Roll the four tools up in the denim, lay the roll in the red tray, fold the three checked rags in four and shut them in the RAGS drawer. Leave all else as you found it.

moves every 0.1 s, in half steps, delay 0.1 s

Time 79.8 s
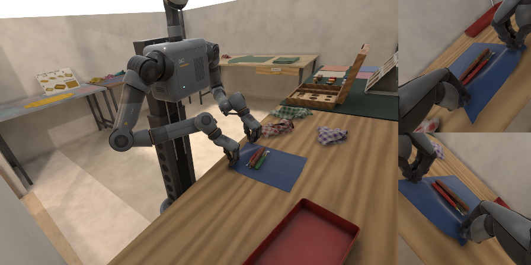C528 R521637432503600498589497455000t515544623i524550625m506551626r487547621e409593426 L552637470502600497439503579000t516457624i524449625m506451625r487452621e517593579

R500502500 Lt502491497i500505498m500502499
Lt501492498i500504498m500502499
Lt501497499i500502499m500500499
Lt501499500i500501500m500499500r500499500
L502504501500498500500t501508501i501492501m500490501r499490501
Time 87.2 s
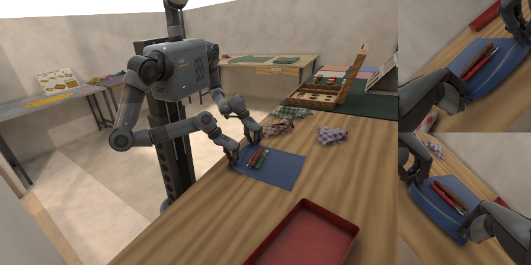C528 R521636432502600499589498454000t515544623i524550625m506551626r487547621e410593426 L553640471501600498432502573000t517457621i524443624m506444624r487447621e515594577

R508480494504500511500 L509480492509500508500m500507497r500501500
R509482492505500512500 L509482492509500508500
R509484492505500512500 L508484494511500509500t503482492
R509484492505500512500 L509484492511500509500i499515494
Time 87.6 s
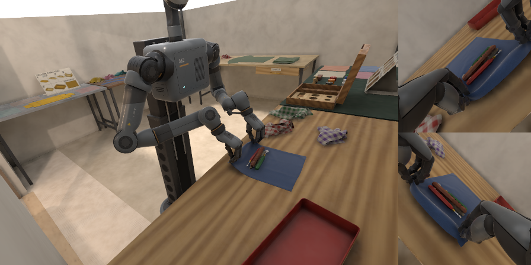C528 R522632431494600503589507454000t515544623i524550625m506551626r487547621e415594423 L555636470496600505432493573000t517457621i524443624m506444624r487448621e520596573

R512486489507502514500 L512486489511500509500m500507497
R515488489507502514500 L512488489511500512500
R516488487507502514500 L513490488511500512500r500501500
R516488487508502515500 L513490488512500510500
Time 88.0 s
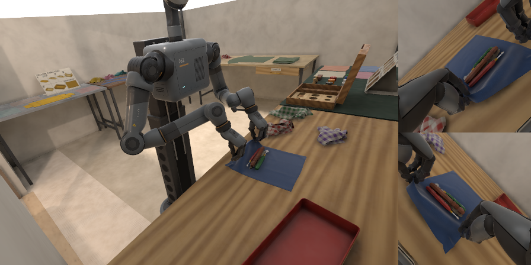C528 R524628429484598508587518454000t515544623i524550625m506550626r487547621e423596421 L557633468488598513433482572000t517457621i524443624m506444624r487448621e525598566

R517490486508502515500 L514492486512500510500
R519490484508502515500t502498501i500501500m500501499r500504500e548500483 L514492486512500510500
R517492486507502511500 L515494489511500509500
R513496490504502508500t502499500m500501499 L509496492508500506500
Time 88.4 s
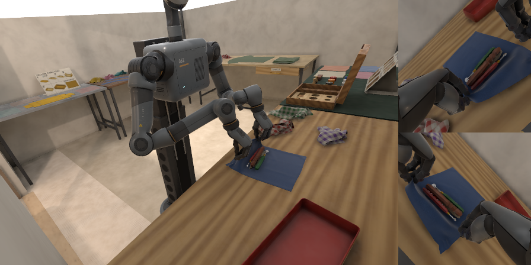C528 R528625426474595514584530454000t515544623i524551625m506550626r487548621e433597418 L559630466480596522435471570000t517457621i524443624m506444624r487449621e531600557

R505500497503502505500 L504498495505500504500
Rt501502499i500498499m500499499
hold
Rt501503499i500498499
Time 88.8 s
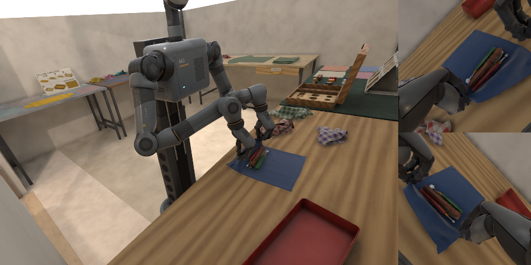C528 R529624425470594517582535454000t516542624i524552625m506552625r487551621e438597417 L561629465477594525436465569000t517457621i524443624m506444624r487449621e533600553

hold
Rt501503499
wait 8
Ri500498499
Rt501502499
Rm500498499
Rt501503499
R499500502498500499500t501502499i500499500m500499499r500501500
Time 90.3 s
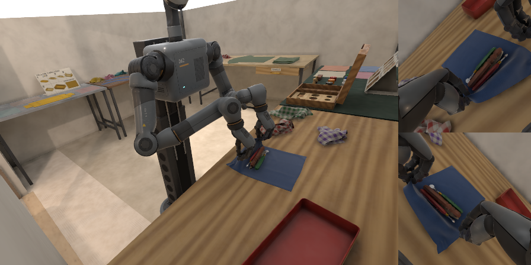C528 R529625425470594517582535454000t516542623i524552625m506551625r487551621e437597417 L561629465477594525436466569000t517457621i524443624m506444624r487449621e533600553

R493500505495498493500t500492501i501509502m500508501r499510501
R489498509492498485500t500478501i502522502m500519501r498521501
R484496516490496478500t500472500i502524500m500522500r498524500
R481496523487494476500i502520499m500515499r499515499
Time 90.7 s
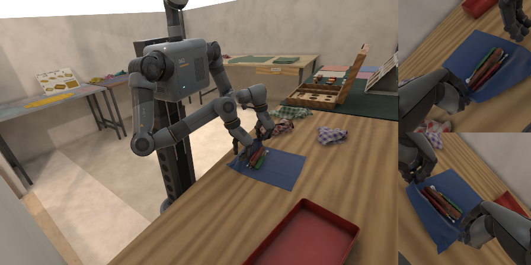C528 R528624426475596514584529454010t516534624i525561626m506559625r486561622e434597418 L561629465477594525436466569000t517457621i524443624m506444624r487449621e533600553

R481498526486494473500m500512499r499510499
R487502525486494473500i500504499
R489504525486492473500m500505500
R492506528486492470500t501500500
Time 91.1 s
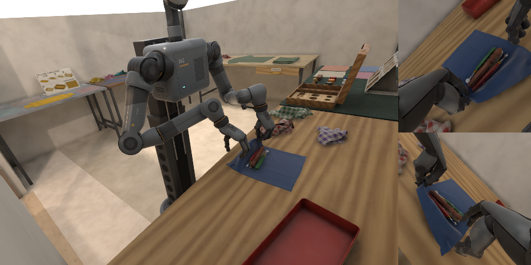C528 R525624431496600502590504457050t516513623i527580625m506579624r485579621e421595420 L561629465477594525436466569000t517457621i524443624m506444624r487449621e533600553

R497514534487492468500
R501522540486490467500t501500501
R504528542486488467500
R507532545487488468500e463492532
